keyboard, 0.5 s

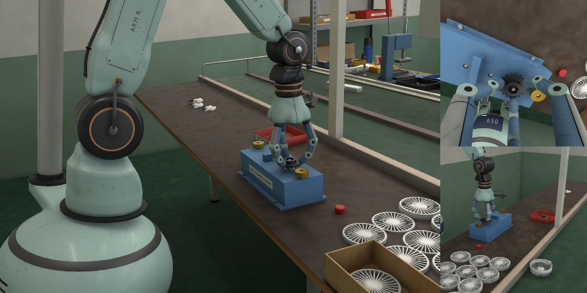R 138 369 945, 0 100 -1, 23 -1 -97, 39, tips 0 -27 146, 25 12 146, -23 14 146. Camera 466, -2 33 94, 100 7 0

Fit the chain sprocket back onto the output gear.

> d1 f3 x15
